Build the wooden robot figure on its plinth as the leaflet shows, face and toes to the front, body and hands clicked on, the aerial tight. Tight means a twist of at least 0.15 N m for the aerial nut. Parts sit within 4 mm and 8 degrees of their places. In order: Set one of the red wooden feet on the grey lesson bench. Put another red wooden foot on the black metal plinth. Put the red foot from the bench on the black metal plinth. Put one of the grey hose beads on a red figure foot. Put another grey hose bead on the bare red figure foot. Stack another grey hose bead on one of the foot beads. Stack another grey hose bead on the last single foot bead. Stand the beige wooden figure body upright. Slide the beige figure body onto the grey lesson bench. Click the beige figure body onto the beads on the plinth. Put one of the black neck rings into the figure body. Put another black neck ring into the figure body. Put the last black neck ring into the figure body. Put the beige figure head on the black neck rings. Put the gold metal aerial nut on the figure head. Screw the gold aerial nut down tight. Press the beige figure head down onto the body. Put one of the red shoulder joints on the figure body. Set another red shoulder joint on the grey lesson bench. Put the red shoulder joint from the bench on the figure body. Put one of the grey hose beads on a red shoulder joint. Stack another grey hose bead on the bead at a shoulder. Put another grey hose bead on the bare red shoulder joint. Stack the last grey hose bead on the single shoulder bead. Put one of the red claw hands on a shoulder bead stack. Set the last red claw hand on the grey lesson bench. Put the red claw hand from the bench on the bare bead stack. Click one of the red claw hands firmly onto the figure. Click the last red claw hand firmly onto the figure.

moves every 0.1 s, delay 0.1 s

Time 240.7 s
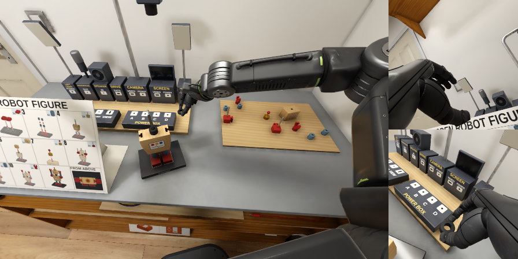C548 R490586356460591488471500596012t513521605i513553606m506537557r492535551l482534546e586533315 L392541314502559580526577442050t513492604i517429606m503430605r489429602l477428592e379569201 E488548

R475448463500486500500e490474495
R475449464500486500500e488476496
R476450464500486500500e488478496
R479460468499488500500e488482497
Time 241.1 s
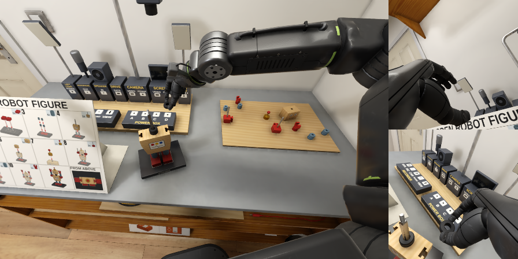C548 R482569344462591482456500590011t513521605i513553606m506537556r491534550l482534545e583523313 L392541314502559580526577442050t513492604i517429606m503430605r489429602l477428592e379569201 E488548

R484475474499491500500
R490488482499494501500
R495496490
R499499496t500506499i501493498
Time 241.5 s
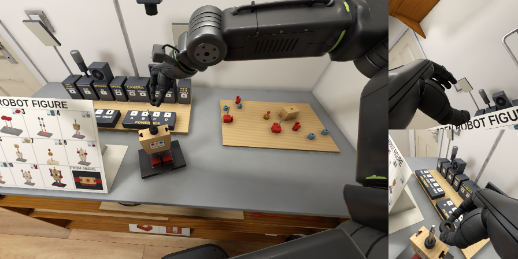C548 R476561336464591478447500585011t514521605i513553606m506537556r491534550l482534545e580518313 L392541314502559580526577442050t513492604i517429606m503430605r489429602l477428592e379569202 E488548

Rl500500501
hold
Rt500507499m500500501
R500499499
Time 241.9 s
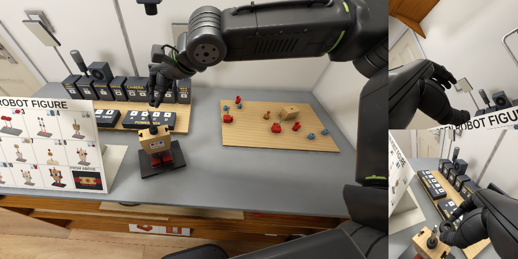C548 R476561335464590477447500585012t513520605i513553606m506537556r491534550l482534546e579519313 L392541314502559580526577442050t513492604i517429606m503430605r489429602l477428592e379569202 E488548

R494500496
R487501492
R487505492501500501500
R490509493
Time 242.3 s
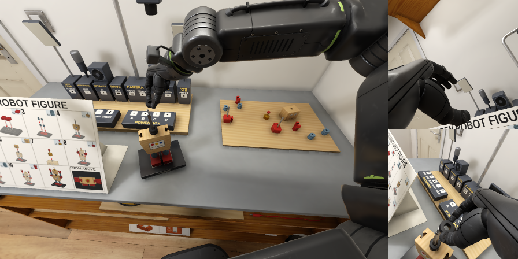C548 R473561334464590477447500585012t513520605i513553606m506537557r491534550l482534546e578518313 L392541314502559580526577442050t513492604i517429606m503430605r489429602l477428592e378569201 E488548

R496512496
R500513498
R502514499
R502514499
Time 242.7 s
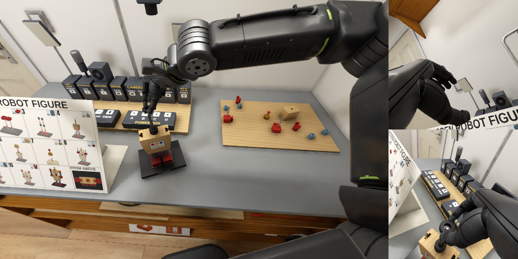C548 R471565333463590478447499585012t513520605i513553606m506537557r491534550l482534546e576519315 L392541314502559580526577442050t513492604i517429606m503430605r489429602l477428592e379569202 E488548

R501515499
R501518499e497504503
R501526500
R501533500
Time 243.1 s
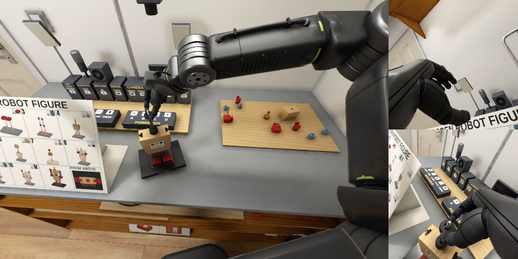C548 R471571333463590478447499585012t513520605i513553606m506537557r491534550l482534546e575521316 L392541314502559580526577442050t513492604i517429606m503430605r489429602l477428592e379569201 E488548

R501533499
R502528499
R502517499
hold
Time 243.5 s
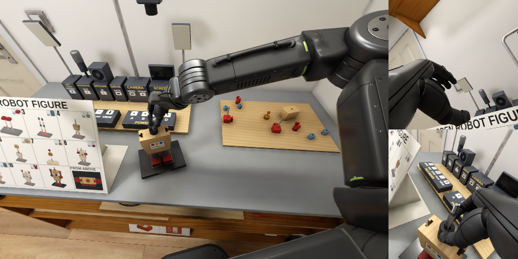C548 R471581333463590478447499585012t513520605i513553606m506537557r491534550l482534546e574525318 L392541314502559580526577442050t513492604i517429606m503430605r489429602l477428592e379569201 E488548

R501502499
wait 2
Rt500504499i500497499
Rt500501500i500500501
Rt500499500i500501500
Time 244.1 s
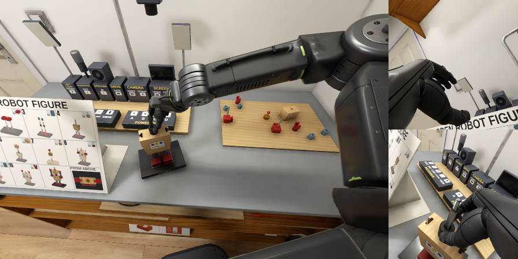C548 R471582333463590478447499585012t513520605i513553606m506537557r491534550l482534546e574527318 L392541314502559580526577442050t513492604i517429606m503430605r489429602l477428592e379569201 E488548

Rt500498500i500501500
Rt500497500i500502499
Rt500497500i500503500
Rt500496500i500507500m500500502r500500502l500500501
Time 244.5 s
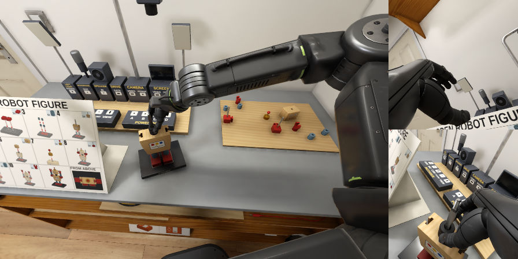C548 R471582333463590478447499585016t513518605i513555606m506537557r491534550l482534546e574527318 L392541314502559580526577442050t513492604i517429606m503430605r489429602l477428592e379569201 E488548

Rt500499500r500499503l501499502
Rt500501499r500499504l501499503
Ri500501499m500500503
hold
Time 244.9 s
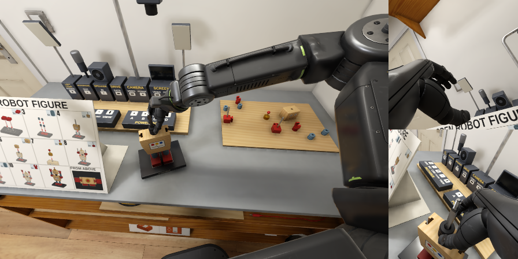C548 R471582333463590478447499585020t513516605i513562606m506537559r491533554l482533548e574527318 L392541314502559580526577442050t513492604i517429606m503430605r489429602l477428592e379569201 E488548

Rt499501500m500500503r500500501l500500501
R501494499l500500501
R501484499
R501471499
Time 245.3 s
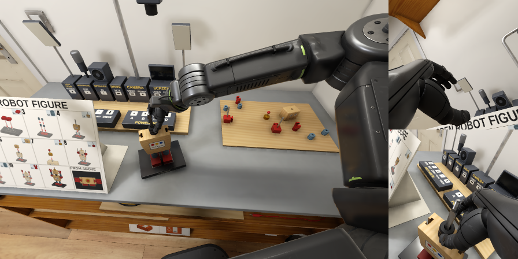C548 R471581333463590478447499585019t513518604i513561605m506537562r491533555l482533550e574527318 L392541314502559580526577442050t513492604i517429606m503430605r489429602l477428592e379569201 E488548

R502459499e503478490
R502455499
R502459499
R501470499
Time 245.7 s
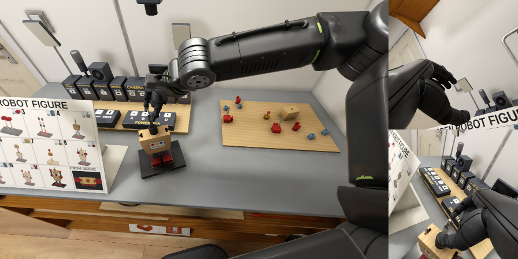C548 R472569333463590478447499585019t512518604i513561605m506537563r491533555l482533550e575521316 L392541314502559580526577442050t513492604i517429606m503430605r489429602l477428592e379569201 E488548

R501483499
hold
hold
R501499499
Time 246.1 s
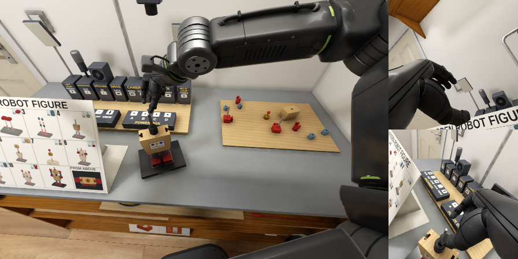C548 R472563333463590478447499585019t512518604i513561605m506537563r491533555l482533550e576518314 L392541314502559580526577442050t513492604i517429606m503430605r489429602l477428592e379569201 E488548

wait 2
Rt500497500i500504501m499500503
Rt500488502i502513502m499504519
Rt500479501i504521501m498520535
Rt500477498i505522498m499546537
Rt500483497i505514497m500547522
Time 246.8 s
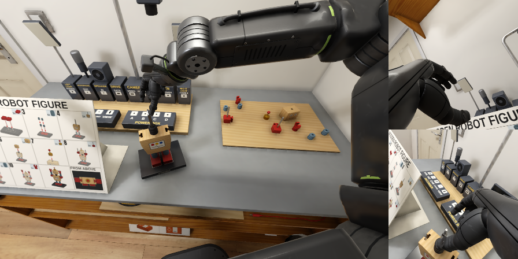C548 R471563333463590478447499585039t512506606i514575607m504541583r491533555l482533550e576518314 L392541314502559580526577442050t513492604i517429606m503430605r489429602l477428592e379569201 E488548

Rm502531506
Rm502514500
Ri501503499
R503500500t500503501i501499500m501496500
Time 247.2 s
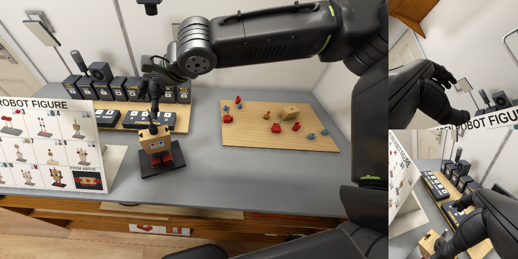C548 R471563333463590478447499585081t512490603i519586605m505587605r491533555l482533550e576518314 L392541314502559580526577442050t513492604i517429606m503430605r489429602l477428592e379569201 E488548

R512502503500501500500t500509501i501493500m500489500
R524505508t500511501i500490500m500489500
R540510514501502499500t500512500i500492499m500489500e532510491
R553513519501503498500t500506500i500498499m500496500
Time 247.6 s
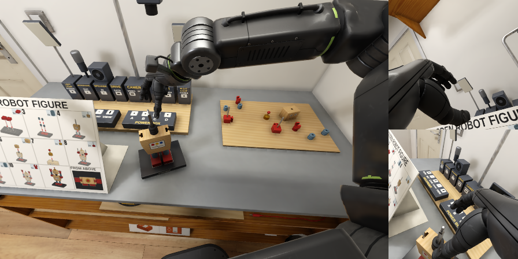C548 R474564334463590478447499585069t512498605i520578606m505579606r491533555l482533550e578519314 L392541314502559580526577442050t513492604i517429606m503430605r489429602l477428592e379569201 E488548

R561515522501504498500t500505500i500496500m500496500
R564516522501504498500t500505500i500498500
R566517523501504497500t500507500i500497500m500497499r500501498l500500498
R566517523501504497500t500501500i500499500m500499500r500500501l501500500e542522475
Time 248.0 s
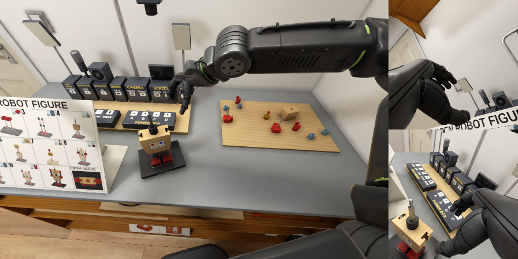C548 R492569341464591481451499587055t512506604i520573605m505573606r491533555l482533550e593525309 L392541314502559580526577442050t513492604i517429606m503430605r489429602l477428592e379569201 E488548

R566517524501504497500r500500501e538521474
R565517524501504498500l500500501e535521473
R565517524501504498500e531522474
R565517523501504497500
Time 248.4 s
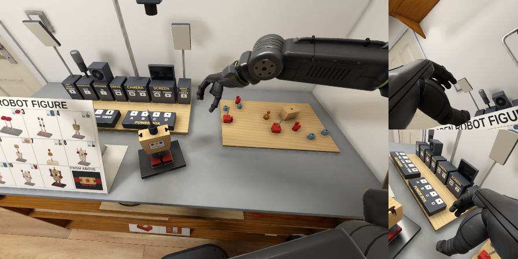C548 R514574349465592483455499589053t512507605i520572605m505572605r491534555l482533550e606533300 L392541314502559580526577442050t513492604i517429606m503430605r489429602l477428592e378569202 E488548

R565517523501504497500
R565517523501504497500
R565517524501504497500
R566517524501504497500
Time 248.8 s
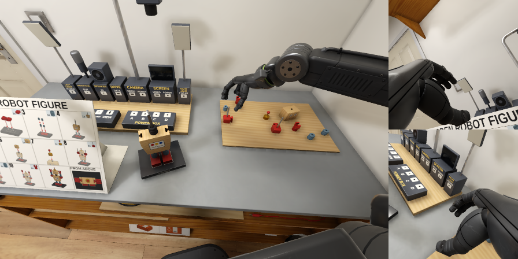C548 R535580357467593486459499591053t512507604i520572605m505572606r491534555l482533550e615540291 L392541314502559580526577442050t513492604i517429606m503430605r489429602l477428592e378569201 E488548

R565516524501504497500
R565516524501505498500
R565517523501505497500
R565517523501504497500e503505494
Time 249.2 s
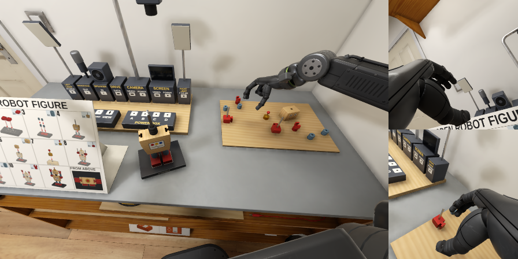C548 R557586365469594488463500593053t512507604i520572605m505572606r491534555l482533550e619545286 L392541314502559580526577442050t513492604i517429606m503430605r489429602l477428592e378569201 E488548

R565517524501504497500e500502500
R565516524501504497500e498501504
R564516524501505497500e496502507
R564516524501505497500e493503513
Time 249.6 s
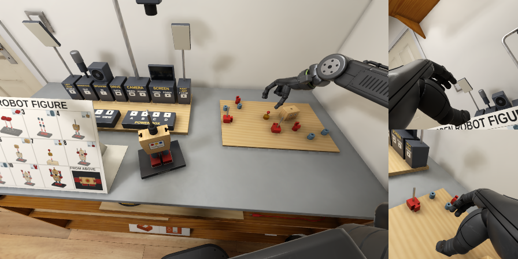C548 R578592373470595490467500594053t512507604i520572605m505572606r491534556l482533550e620546285 L392541314502559580526577442050t513492604i517429606m503430605r489429602l477428592e378569202 E488548

R564517524501504497500e489503518
R564517524501504497500e485505523
R563517524501504497500e479508530
R559518523501504497500e472513537
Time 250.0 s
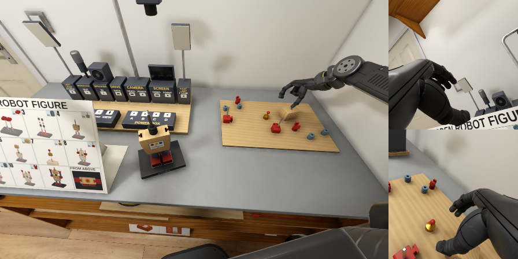C548 R600598381472596491471500596053t512507604i520572605m505572606r491534556l482533550e617548290 L392541314502559580526577442050t513492604i517429606m503430605r489429602l477428592e378569201 E488548

R545520517501504497500
R530520512
R515514506
hold
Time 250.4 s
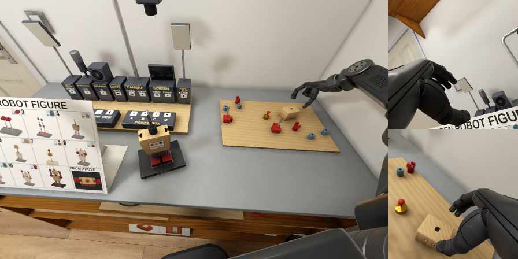C548 R617604387474596493475500597053t512507604i520572605m505572606r491534556l482533550e608552301 L392541314502559580526577442050t513492604i517429606m503430605r489429602l477428592e378569201 E488548

R501502500
hold
hold
hold
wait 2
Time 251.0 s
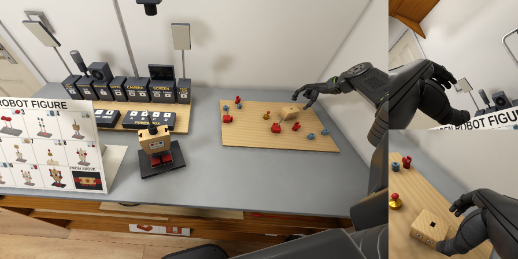C548 R618606388475597493476500597053t512507604i520572605m505572606r491534556l482533550e606554303 L392541314502559580526577442050t513492604i517429606m503430605r489429602l477428592e378569201 E488548

R499499499
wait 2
R491505497
R485512496
R482518495
R485519496
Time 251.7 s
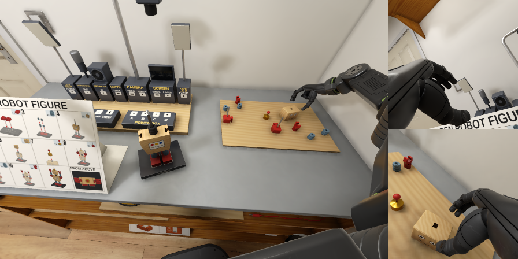C548 R616608388475597493476500597053t512507604i520572605m505572606r491534556l482533550e608554301 L392541314502559580526577442050t513492604i517429606m503430605r489429602l477428592e378569201 E488548

R490519497
R496518498
R499512498
hold
